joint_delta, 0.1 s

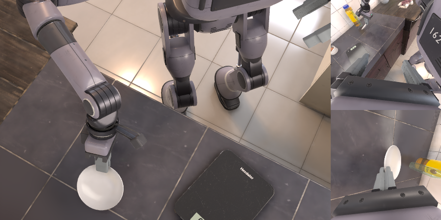R joints -36 108 35 101 -97 70 -35, 478 -491 105, 38 -21 -90, 79 -44 43, 4. L joints 74 29 -34 118 -76 86 -27, 336 33 270, -1 -79 -61, -91 26 -33, 94. Torso joints 357. Camera 723 -406 1001, -35 10 -93, 28 96 0

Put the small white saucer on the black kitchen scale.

R465567534519531472512496 L499500500500500500500500
